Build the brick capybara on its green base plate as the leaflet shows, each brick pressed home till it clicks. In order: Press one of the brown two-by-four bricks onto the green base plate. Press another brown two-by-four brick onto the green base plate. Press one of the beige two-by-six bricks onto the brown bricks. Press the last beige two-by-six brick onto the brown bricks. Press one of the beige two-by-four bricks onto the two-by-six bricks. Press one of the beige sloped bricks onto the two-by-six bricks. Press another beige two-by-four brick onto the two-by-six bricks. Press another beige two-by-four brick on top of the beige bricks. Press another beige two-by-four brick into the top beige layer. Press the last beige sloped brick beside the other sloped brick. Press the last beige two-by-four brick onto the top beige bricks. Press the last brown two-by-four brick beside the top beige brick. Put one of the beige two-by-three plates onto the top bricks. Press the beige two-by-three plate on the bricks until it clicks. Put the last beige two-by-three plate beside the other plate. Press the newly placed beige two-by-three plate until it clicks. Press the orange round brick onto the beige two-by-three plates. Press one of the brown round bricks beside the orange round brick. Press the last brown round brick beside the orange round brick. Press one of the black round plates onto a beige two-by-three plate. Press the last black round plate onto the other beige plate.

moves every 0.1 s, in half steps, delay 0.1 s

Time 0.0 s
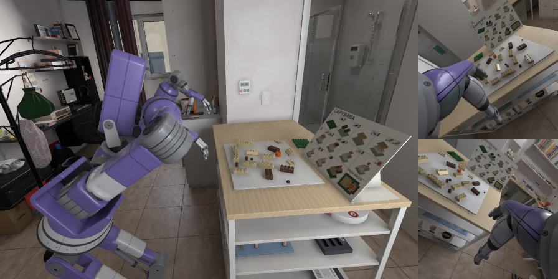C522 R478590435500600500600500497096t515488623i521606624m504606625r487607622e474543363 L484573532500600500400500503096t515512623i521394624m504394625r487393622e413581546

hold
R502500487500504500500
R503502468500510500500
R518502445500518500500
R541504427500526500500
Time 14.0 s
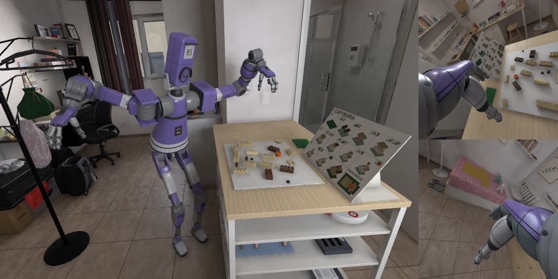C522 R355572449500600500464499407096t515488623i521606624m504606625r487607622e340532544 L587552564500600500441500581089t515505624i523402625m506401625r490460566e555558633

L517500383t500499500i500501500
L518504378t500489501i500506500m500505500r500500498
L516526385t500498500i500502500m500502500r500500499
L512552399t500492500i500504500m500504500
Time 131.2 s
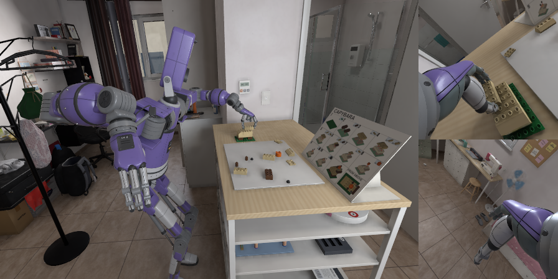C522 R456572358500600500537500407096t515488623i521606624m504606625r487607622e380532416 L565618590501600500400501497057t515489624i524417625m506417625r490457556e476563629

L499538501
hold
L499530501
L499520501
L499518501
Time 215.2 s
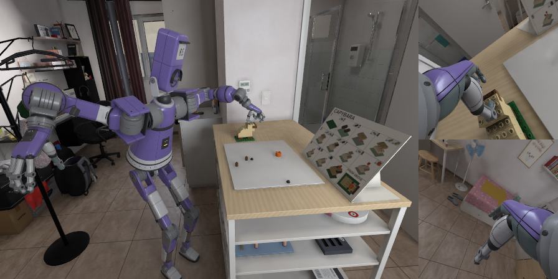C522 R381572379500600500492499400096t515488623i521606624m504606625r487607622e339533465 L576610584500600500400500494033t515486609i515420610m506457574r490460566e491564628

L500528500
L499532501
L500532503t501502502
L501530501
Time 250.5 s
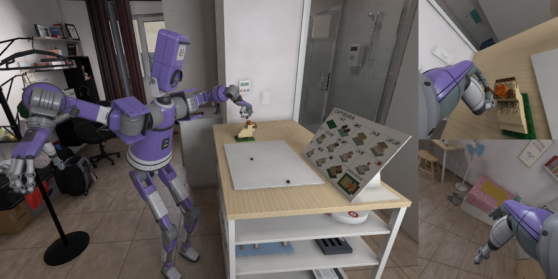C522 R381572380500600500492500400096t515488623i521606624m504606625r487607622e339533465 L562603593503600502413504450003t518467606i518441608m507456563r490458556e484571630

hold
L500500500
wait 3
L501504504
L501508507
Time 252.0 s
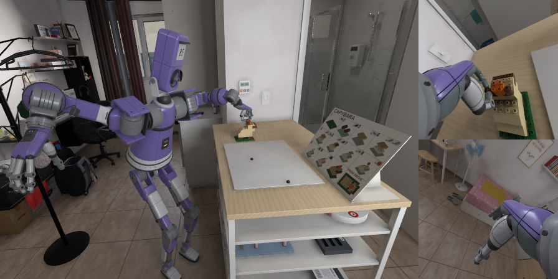C522 R381572379500600500492500400096t515488623i521606624m504606625r487607622e339533465 L563609594504600503413505450004t518467606i518441608m507455563r490457556e482571630

L500508500
L500508500499500501500
hold
hold
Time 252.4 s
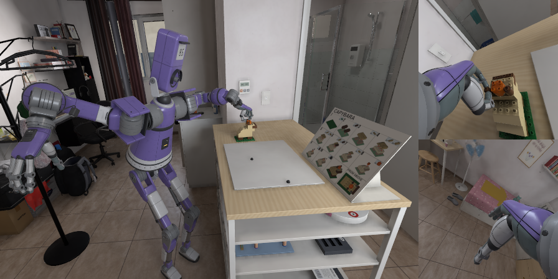C522 R381572379500600500492500400096t515488623i521606624m504606625r487607622e339533465 L563609594504600502413505450004t517467606i518441608m507455563r490457556e482571630

L500506500
L500504500
L501504501
hold
L503504500
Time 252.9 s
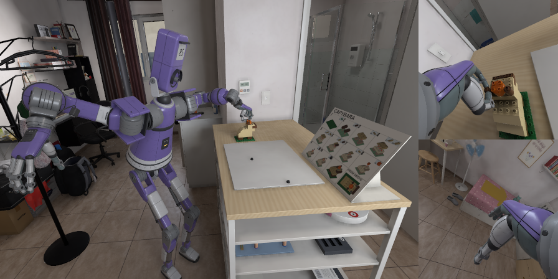C522 R381572379500600500492500400096t515488623i521606624m504606625r487607622e339533465 L563609594504600502413505450004t517467606i518441608m507455563r490457556e482571630

L501504499
L500504497
L497504497
hold
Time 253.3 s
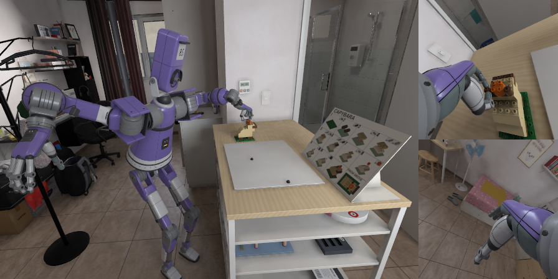C522 R381572380500600500492500400096t515488623i521606624m504606625r487607622e339533465 L563609594504600502413505450004t517467606i518441608m507455563r490457556e483571630

L496504501
hold
L497504503
L500502503
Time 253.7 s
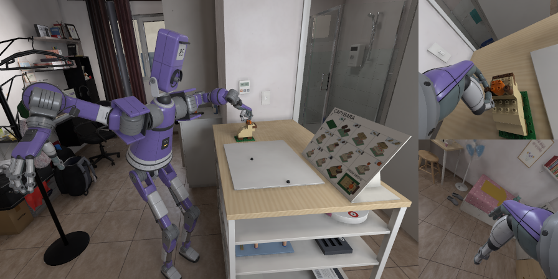C522 R381572379500600500492500400096t515488623i521606624m504606625r487607622e339533465 L563609594504600502413505450004t517467606i518441608m507455563r490457556e482571630

L501502504
L503502503
L504502502
L501502499
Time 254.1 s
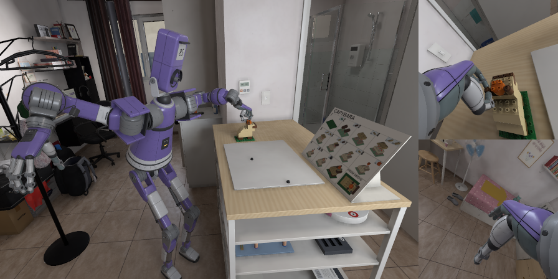C522 R381572379500600500492500400096t515488623i521606624m504606625r487607622e339533465 L563609594504600502413504450004t517467606i518441608m507455563r490457556e482571630

L500504497
hold
L499506499
hold
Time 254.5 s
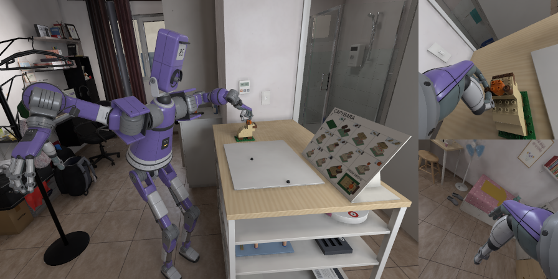C522 R381572379500600500492500400096t515488623i521606624m504606625r487607622e339533465 L563610594504600502413505450004t517467606i518441608m507455563r490457556e482571630

hold
hold
L499506499
L499508499
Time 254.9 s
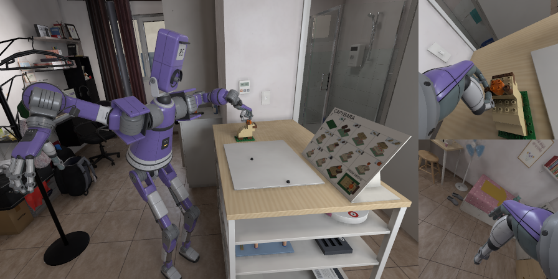C522 R381572379500600500492500400096t515488623i521606624m504606625r487607622e339533465 L563610594504600502413505450004t517467606i518441608m507455563r490457556e482571630

L499508499
L499510499
hold
hold
L500506500
hold
hold
L500500500500500500500
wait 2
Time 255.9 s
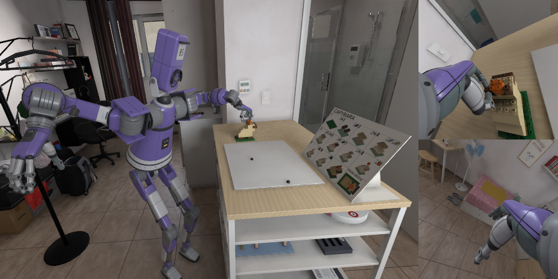C522 R381572379500600500492500400096t515488623i521606624m504606625r487607622e339533465 L563610594504600502413505450004t517467606i518441608m507455563r490457556e482571630

hold
Lt500495498i501507497
Lt500499500i500501500
Lt500501500i500499500
Lt500502500i500498500
Lt500503500i500498500
Lt500503500i500498500
Lt500506500i499494499m500501503r500501503
Lt500503500m500500506r500501505
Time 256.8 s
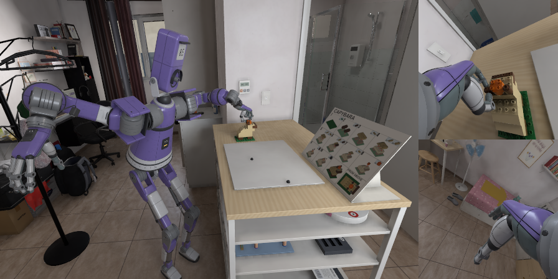C522 R381572380500600500492500400096t515488623i521606624m504606625r487607622e339533465 L563610594504600502413505450009t517471606i518438608m507455563r490457556e482570630

Lm500500506r500501505
Li500499500m500500506r500501505
Lm500501505r500501504
L500498500m500501504r500502504
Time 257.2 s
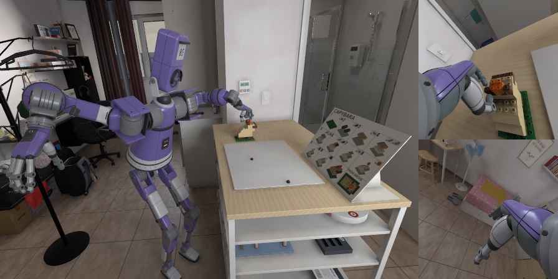C522 R381572379500600500492500400096t515488623i521606624m504606625r487607622e339533465 L563610594504600502413505450014t517473606i517433607m507455571r490458563e482570630

L499488499
L499470499500500503500
L500452489498500504500
L500438467497504506500m500500501
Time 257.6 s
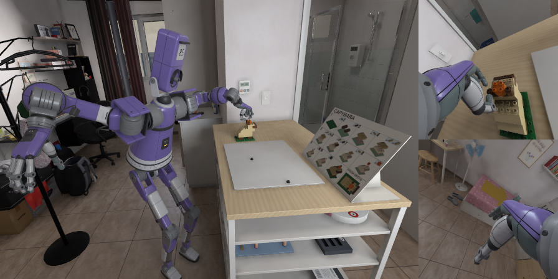C522 R381572380500600500492500400096t515488623i521606624m504606625r487607622e339533465 L563606594503600502414504450013t517473606i517433607m507456574r490460566e482570630

L501444439497506506500
L507474404498510504500e583492478
L510506379500512503500
L514522370500512500500
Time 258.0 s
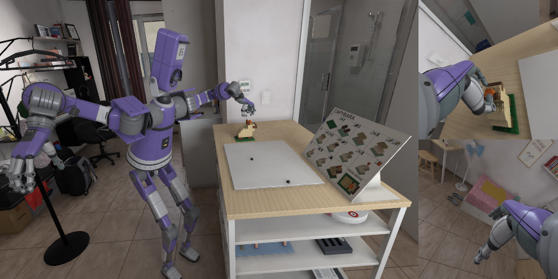C522 R380572380500600499492499400096t515488623i521606624m504606625r487607622e339533465 L563597578500600500411500455013t517473606i517433607m507456574r490460566e494568627

L511532373500512500500
L501534374500512500500
L491540375500512500500
L482544378499512501500
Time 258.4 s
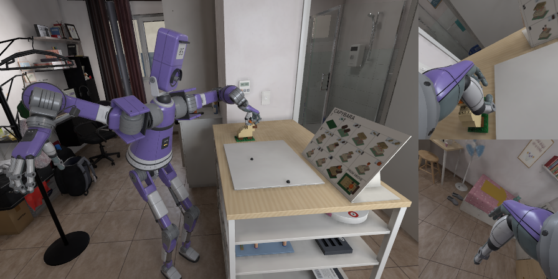C522 R381572380500600500492500400096t515488623i521606624m504606625r487607622e339532465 L564604550500600501407500463013t517473606i517433607m507456574r490460566e517563615

L472548381499512501500
L464550384499512499500
L462548391499512499500
L471546398500512500500e553514402
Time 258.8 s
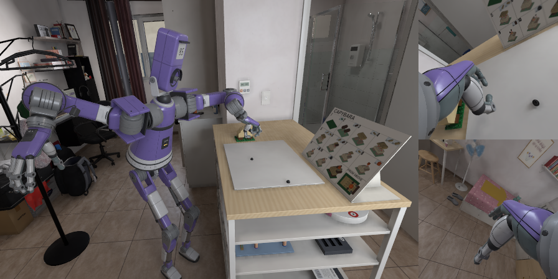C522 R381572379500600499492499400096t515488623i521606624m504606625r487607622e339532465 L558615525501600501404501471013t517473606i517433607m507456574r490460566e534564596

L484544409499510501500e540512411
L493540430497508500500
L495538453
L497536476500502500500
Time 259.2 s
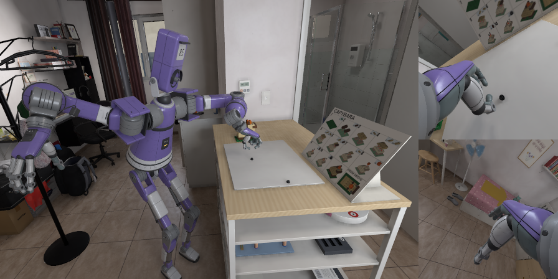C522 R381572379500600499492499400096t515488623i521606624m504606625r487607622e339533465 L554624507500600500403500478013t517473606i517433607m507456574r490460566e543567576

L499522490
L500512497
hold
hold
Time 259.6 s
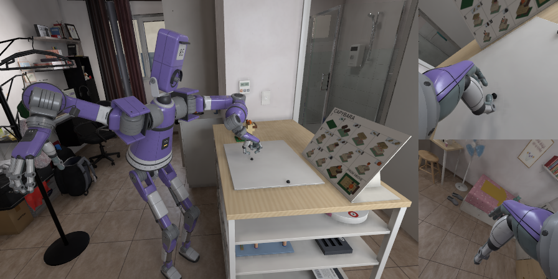C522 R381572379500600500492500400096t515488623i521606624m504606625r487607622e339533465 L554629505500600500402500478013t517473606i517433607m507456574r490460566e544570572

hold
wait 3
L499512501t500501500i500499500
L499526501
L499532501
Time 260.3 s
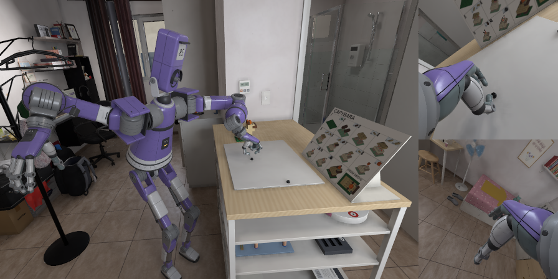C522 R381572379500600500492500400096t515488623i521606624m504606625r487607622e339533465 L554630505500600500402500478014t517474606i517433607m507456574r490460566e544570573

L499530501
L499524501
L500516500
L499508499
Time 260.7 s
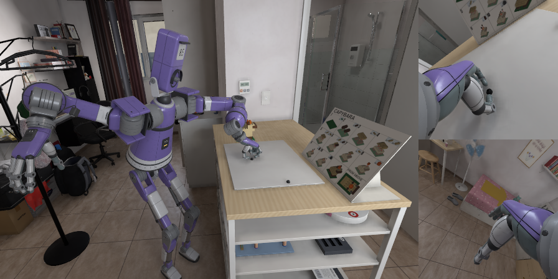C522 R381572379500600500492500400096t515488623i521606624m504606625r487607622e339533465 L554636505500600500402500478015t517474606i517432607m507456574r490460566e544573572

hold
L500500500
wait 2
Lt500495500i500505500
hold
Li500505500
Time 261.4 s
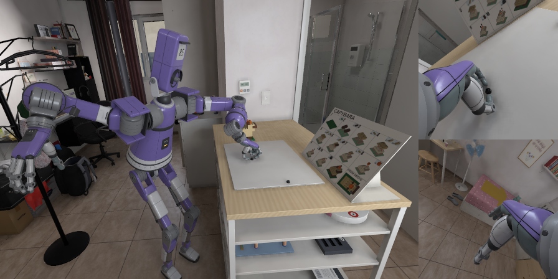C522 R381572379500600500492500400096t515488623i521606624m504606625r487607622e339533465 L553637505500600500402500478013t517473606i517433608m507456574r490460566e544574572

Li501505500
Lt501499500i501505500
Lt501498500i501505500
Lt500497500i500505500
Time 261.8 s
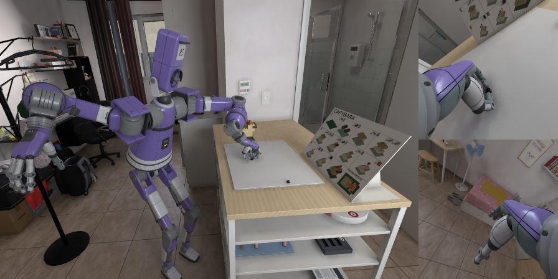C522 R381572379500600500492500400096t515488623i521606624m504606625r487607622e339533465 L553637505500600500402500478005t517469606i518440608m507456574r490460566e544574572

Lt500496500i500505500
Lt500499499i500501499
Lt501497497i501503497m500500498r500499499
Lt500494496i501506496m500500497r500500497
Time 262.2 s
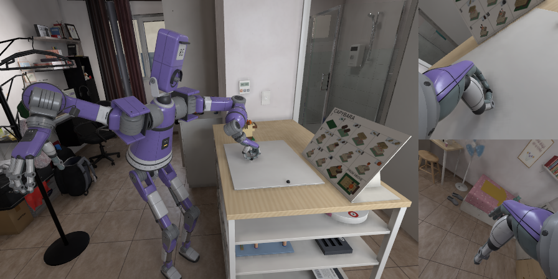C522 R381572379500600500492500400096t515488623i521606624m504606625r487607622e339533465 L554636505500600500402500478003t518468607i518442609m507456574r490460566e544574572

Lm500500497
Lt500495497m500500497r500500497
Lm500500497r500500497
L500488500m500500497
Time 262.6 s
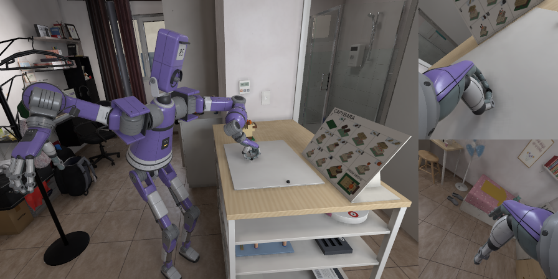C522 R381572379500600500492500400096t515488623i521606624m504606625r487607622e339533465 L553637505500600500402500478003t518467607i518442608m507456571r490460563e544574572

L500468500m500500497r500500497e501480504
L502444511500498500500e499468517
L509426533500494500500m500500497r500499497
L515424563500486500500
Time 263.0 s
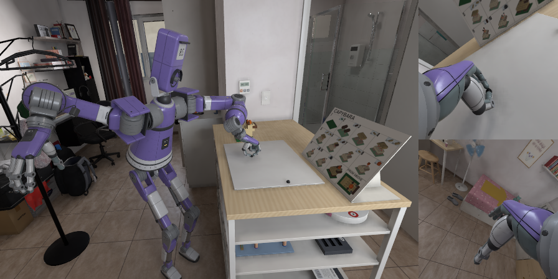C522 R381572379500600500492500400096t515488623i521606624m504606625r487607622e339533465 L554630506500600500403500478003t518467607i518442608m507456567r490460559e544570573

L522430594500478500500m500500497r500499498
L525442613501474501500
L526444620501472501500
L526448620500470500500m500499499r500498499
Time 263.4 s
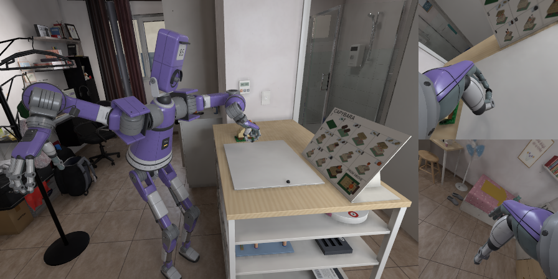C522 R381572379500600500492500400096t515488623i521606624m504606625r487607622e339533465 L558615524500600500407500464003t518467607i518442608m507456564r490459557e537565591

L528452619500470500500
L529456620503470500500
L529462626503470500500
L528472621500472500500
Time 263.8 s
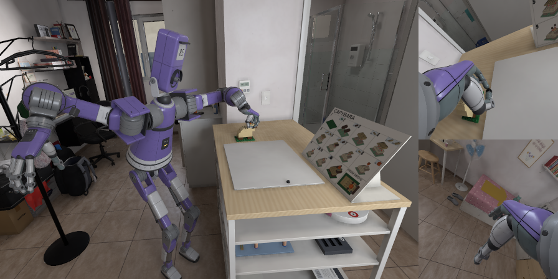C522 R381572379500600500492500400096t515488623i521606624m504606625r487607622e339533465 L564604550500600500417500445004t518467607i518442608m507455563r490457556e523563609

L525484610500474500500
L522496594501478499500e458510531
L517508574501482499500e467512523
L512518551501488499500e477508513
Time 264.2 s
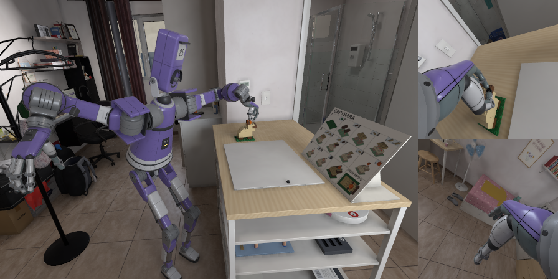C522 R381572380500600500492500400096t515488623i521606624m504606625r487607622e339533465 L570601574500600499429500430004t518467607i518442608m507455563r490457556e511564619

L506524527501494499500
L502522511
hold
hold
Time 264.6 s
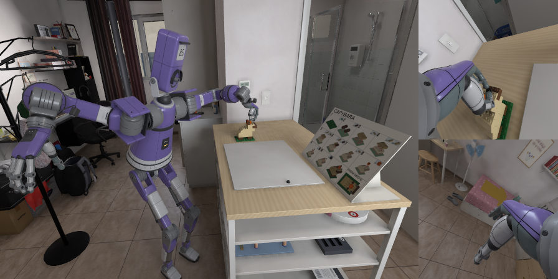C522 R381572380500600500492500400096t515488623i521606624m504606625r487607622e339533465 L571605582500600500433500426004t518467607i518442608m507455563r490457556e507566621

hold
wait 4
L501508501500498500500
L501518504
L500522503
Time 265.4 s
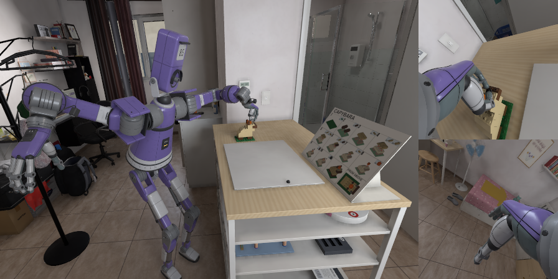C522 R381572379500600500492500400096t515488623i521606624m504606625r487607622e339533465 L571606582501600500434500425004t518467607i518442608m507455563r490457556e507565621

L500522500
L500516500
L500510500
L500508500
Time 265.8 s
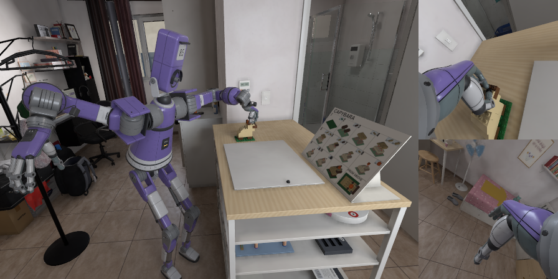C522 R381572379500600500492500400096t515488623i521606624m504606625r487607622e339533465 L572610582500600500434500425004t518467607i518442608m507455563r490457556e507565622

L500508500t499496498i502507496
hold
L501508501
hold
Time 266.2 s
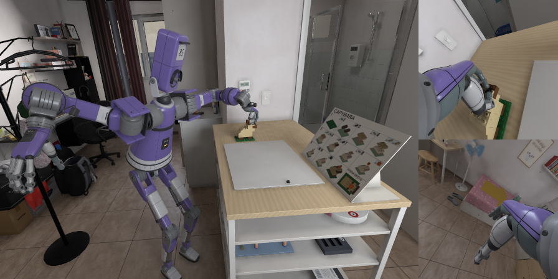C522 R381572379500600500492500400096t515488623i521606624m504606625r487607622e339533465 L572611582501600500434501425004t518468607i519442607m507455563r490457556e507565622

hold
L500504500
L500502500
L501502501t500494496i500505498
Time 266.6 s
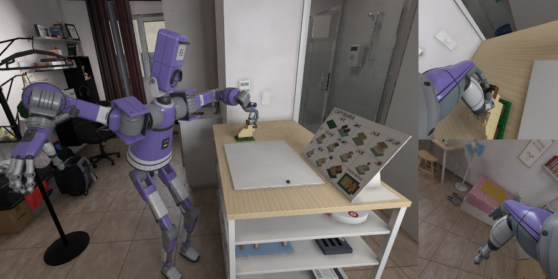C522 R381572379500600500492500400096t515488623i521606624m504606625r487607622e339533465 L572611582501600500434501425004t517468607i520443606m507455563r490457556e507565622

L503502503
hold
L501502499
L500502497
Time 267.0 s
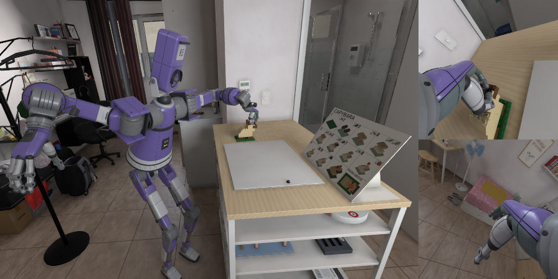C522 R381572379500600500492500400096t515488623i521606624m504606625r487607622e339533465 L572611582501600500434500425004t517468607i519442607m507455563r490457556e507565622

L499502496
L497502497
L496502498
L496502501
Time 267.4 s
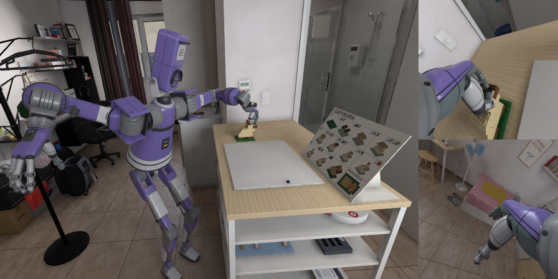C522 R381572380500600500492500400096t515488623i521606624m504606625r487607622e339533465 L572611582501600500434501425004t517467607i519442607m507455563r490457556e507565621

L497502503
L498502504
L501502504
L504502504
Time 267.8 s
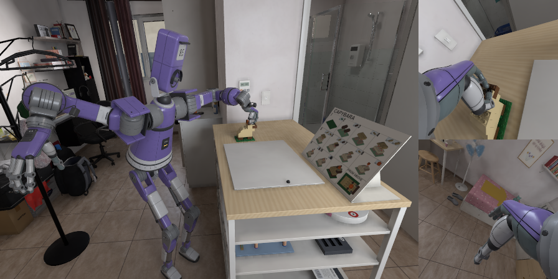C522 R381572379500600500492500400096t515488623i521606624m504606625r487607622e339533465 L571611582501600500434500425004t517467607i519442607m507455563r490457556e506565622

L504502502
hold
L500504497
hold
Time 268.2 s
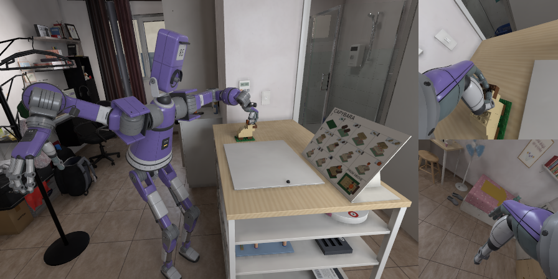C522 R381572379500600500492500400096t515488623i521606624m504606625r487607622e339533465 L572611582500600500434500425004t517467607i519442607m507455563r490457556e506565622

L500506497
hold
hold
L501506499
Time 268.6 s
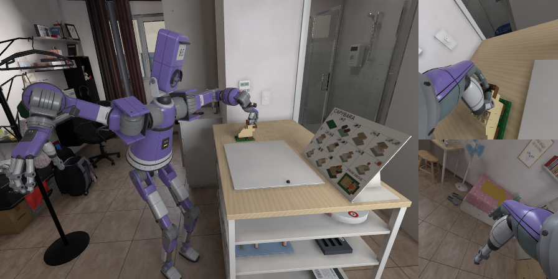C522 R381572380500600500492500400096t515488623i521606624m504606625r487607622e339533465 L572611582501600500434501425004t517467607i519441607m507455563r490457556e506565622

L501508499
L501508499
L501508499
L501508499
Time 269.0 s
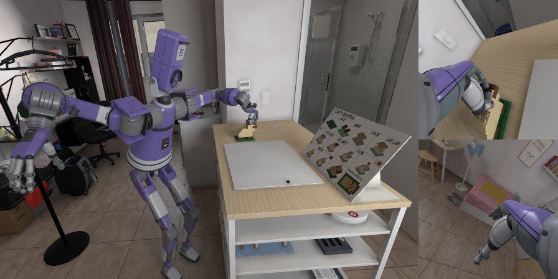C522 R380572379500600500492500400096t515488623i521606624m504606625r487607622e339533465 L572612582501600500434501425004t517467606i519441607m507455563r490457556e506565622

hold
L501506499
L501504499
hold
hold
L500500500
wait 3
Lt501497498i501504499
Lt500499500i500501500
Lt500501500i500499500
Lt500502500i500498500
Lt500503500i500497500
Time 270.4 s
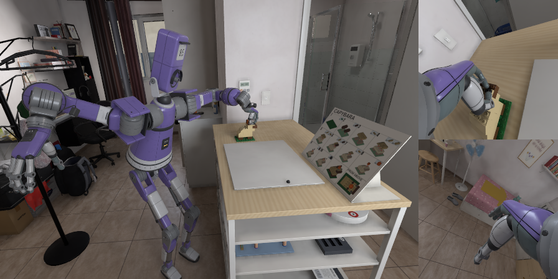C522 R381572379500600500492500400096t515488623i521606624m504606625r487607622e339533465 L571612582501600500434500425004t517467606i519441608m507455563r490457556e506565622

Lt500505501i499494500m500501503r500501502
Lt500504500m500501506r500501505
Li499496500r500501505
Lm500500506r500501505
